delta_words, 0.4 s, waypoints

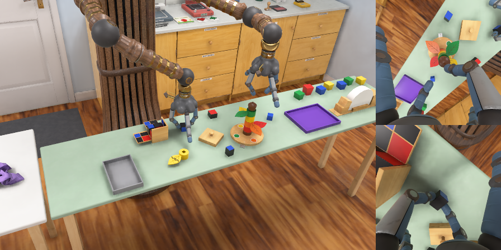R 21 1050 1370, 0 100 0, 97 0 23, 28, tips 0 -23 179, 146 0 158, 0 24 179, -141 0 162. L 373 814 1340, 0 100 -1, -95 0 -31, 47, tips 0 33 179, 146 0 157, 0 -33 178, -146 0 157. Base. Camera 1080, 3 61 79, 100 -4 0

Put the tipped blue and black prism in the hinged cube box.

R up 8 close 17t500507496i490500509m500488494r508500507 L right 0 close 1t500500500i500500500m500500500r500500500 B500500500
